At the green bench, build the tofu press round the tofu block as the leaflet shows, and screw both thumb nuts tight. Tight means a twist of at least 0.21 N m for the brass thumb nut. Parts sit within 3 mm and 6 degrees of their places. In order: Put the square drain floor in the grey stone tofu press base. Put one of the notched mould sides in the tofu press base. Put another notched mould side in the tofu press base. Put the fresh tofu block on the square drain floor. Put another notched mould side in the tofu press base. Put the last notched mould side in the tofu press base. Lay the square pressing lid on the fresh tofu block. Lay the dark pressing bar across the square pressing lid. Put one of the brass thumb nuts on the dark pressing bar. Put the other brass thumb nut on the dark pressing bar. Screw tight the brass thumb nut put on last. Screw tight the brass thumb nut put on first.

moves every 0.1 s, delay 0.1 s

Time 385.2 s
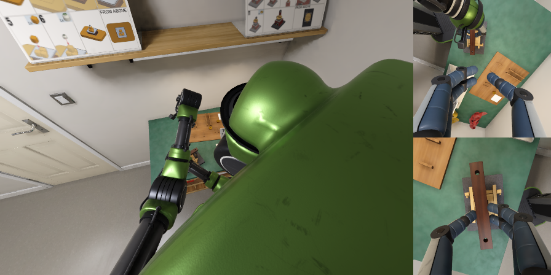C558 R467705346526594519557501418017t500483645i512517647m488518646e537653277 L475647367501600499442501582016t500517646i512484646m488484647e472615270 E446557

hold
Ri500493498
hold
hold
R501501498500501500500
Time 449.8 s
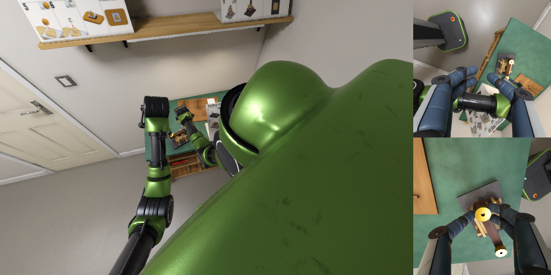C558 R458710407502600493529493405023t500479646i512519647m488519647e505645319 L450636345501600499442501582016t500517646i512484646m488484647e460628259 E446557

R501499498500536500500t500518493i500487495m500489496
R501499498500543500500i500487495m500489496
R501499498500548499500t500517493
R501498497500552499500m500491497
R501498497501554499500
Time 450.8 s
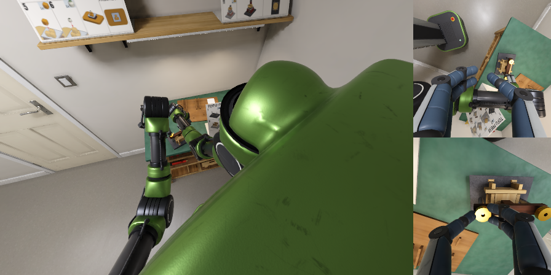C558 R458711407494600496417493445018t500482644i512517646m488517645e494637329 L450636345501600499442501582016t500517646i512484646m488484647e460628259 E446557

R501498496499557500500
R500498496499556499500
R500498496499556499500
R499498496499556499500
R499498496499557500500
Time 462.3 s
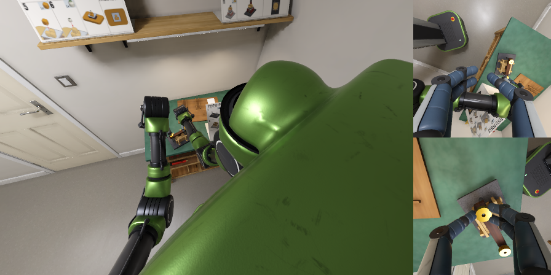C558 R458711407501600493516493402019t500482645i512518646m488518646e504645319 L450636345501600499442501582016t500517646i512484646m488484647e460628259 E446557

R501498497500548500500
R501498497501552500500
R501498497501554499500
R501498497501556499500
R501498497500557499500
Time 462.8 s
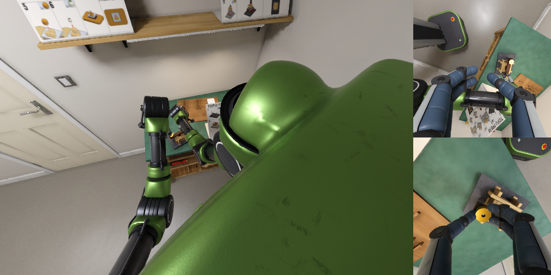C558 R458711407496600493451492413019t500482645i512518646m488518646e498641323 L450636345501600499442501582016t500517646i512484646m488484647e460628258 E446557

R501498497500557500500
R500498497500557500500
R500498497500557499500
R500498497500557499500
R500498497499557499500
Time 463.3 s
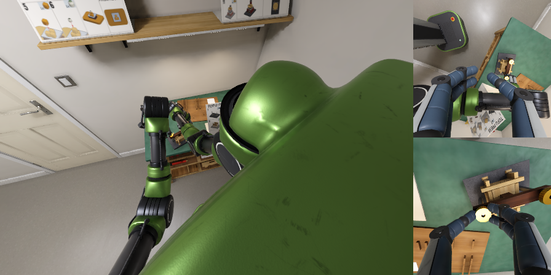C558 R459711407492600498404492473019t500482645i512518646m488518646e492633333 L450636345501600499442501582016t500517646i512484646m488484647e460628259 E446557

R500498497499557500500
R499498497499557500500
R499497497500557500500
R499497497500557500500
R499497497500557500500
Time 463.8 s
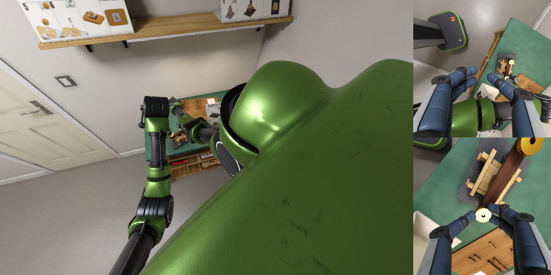C558 R459711406493600504413492548019t500482645i512518646m488518646e489624343 L450636345501600499442501582016t500517646i512484646m488484647e460628259 E446557

R499498497499557500500
R499497498499557500500
R499497498499557501500
R498497498500557501500
R499497498500557501500
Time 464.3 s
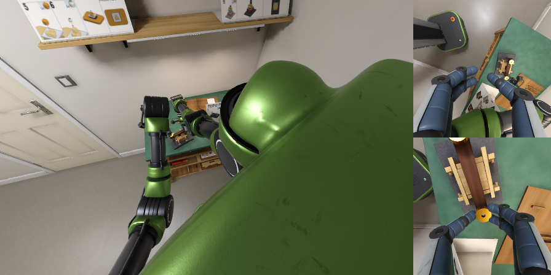C558 R458711406498600507464493593019t500482645i512518646m488518646e491621347 L450636345501600499442501582016t500517646i512484646m488484647e460628259 E446557

R498498498500557501500
R499498499500557501500
R499497499500557501500
R499498499500556501500
R499498499500556501500
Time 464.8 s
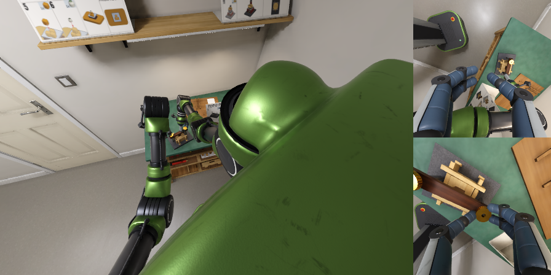C558 R458711406504600507547492588019t500482645i512518646m488518646e499631340 L450636345501600499442501582016t500517646i512484646m488484647e460628259 E446557

R499498499500556501500
R499498499500556501500
R500498499500556501500
R500498499500556500500
R500498499500556500500
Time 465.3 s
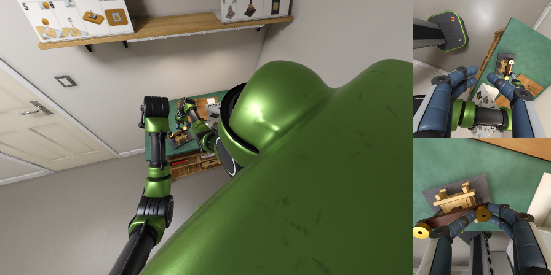C558 R458711406507600502595493530019t500482645i512518646m488518646e505639330 L450636345501600499442501582016t500517646i512484646m488484647e460628259 E446557

R500498499501556500500
R500497499501554501500
R501497499501552501500
R501498499501550500500i500490496
R501498499501546500500
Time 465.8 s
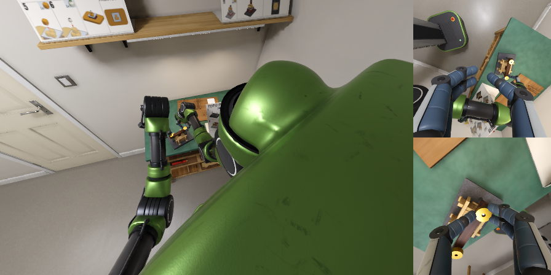C558 R458711407506600496590493456019t500482645i512518646m488518646e507644322 L450636345501600499442501582016t500517646i512484646m488484647e461628258 E446557

R500498498501539500500
R500497498501530500500
hold
R500498498500509499500
hold
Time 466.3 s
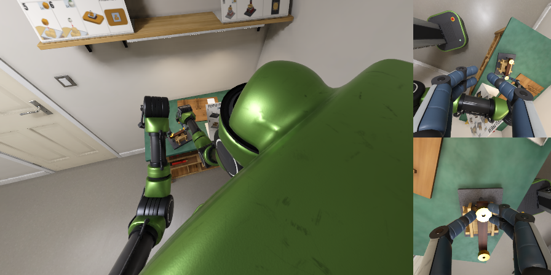C558 R458711407504600495562494421019t500482645i512518646m488518646e506645319 L450636345501600499442501582016t500517646i512484646m488484647e460628258 E446557

hold
Rt500514495i500489495m500491497
hold
Rt500507498i500494498m500496499
Rt500499500i500500501m500499500
Rt500498500i500501500m500501500
Rt500497500i500502500m500503500
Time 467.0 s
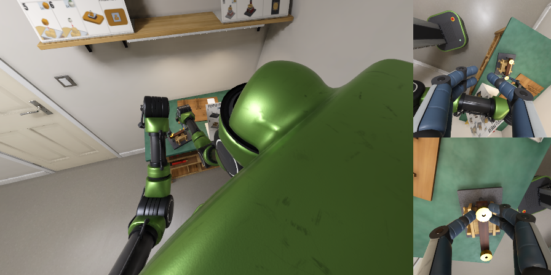C558 R458711407504600494560493420022t500480645i512520647m488519646e506645319 L450636345501600499442501582016t500517646i512484646m488484647e460628259 E446557

Rt500497500i500503500m500504500
Rt500493500i500506500m500507500
Ri500506500m500505500
Rt500495500i500504500
hold
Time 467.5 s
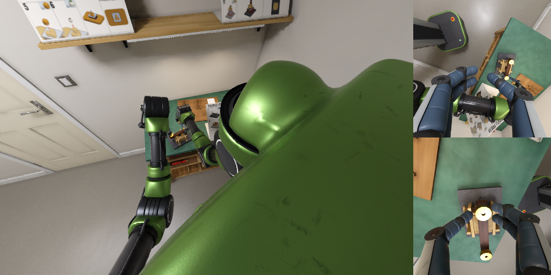C558 R458711407505600494560493420036t500473645i512526647m488526646e506645319 L450637345501600499442501582016t500517646i512484646m488484647e460628259 E446557

R501498498m500501500
R501498498500497500500
R500498498500490500500
R500498498500480501500
R500498498500470501500
R500499498500461501500
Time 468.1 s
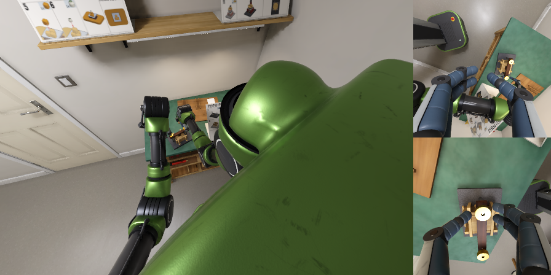C558 R458710407505600495570493429037t500472645i512526647m488527646e506645320 L450636345501600499442501582016t500517646i512484646m488484647e460628259 E446557

R500499498500455500500
R499499498500451500500
R499498498501448501500
R499498498500446501500
R500498498500444501500
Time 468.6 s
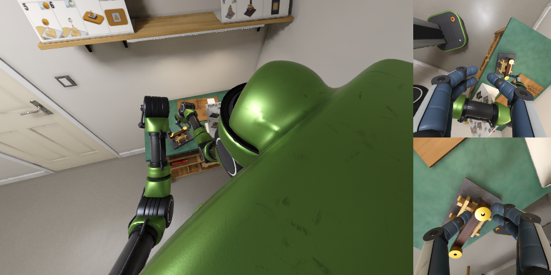C558 R458711406508600499598492484037t500472645i512526647m488527646e506642326 L450636345501600499442501582016t500517646i512484646m488484647e460628259 E446557

R500498498500444501500
R500498497500444501500
R500498497500444500500
R501498497500444500500
R501498497499444500500
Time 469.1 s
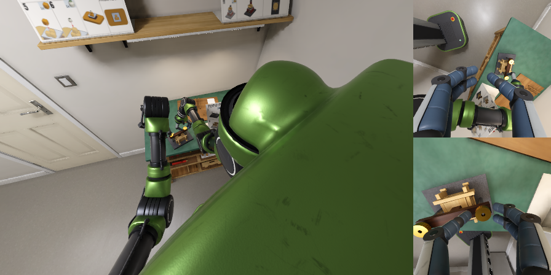C558 R458711406506600505581492558037t500472645i512526647m488527646e502635336 L450636345501600499442501582016t500517646i512484646m488484647e460628259 E446557

R501498497499444500500
R501498498499444500500
R501498498500444500500
R501498498500444500500
R501498497500444499500
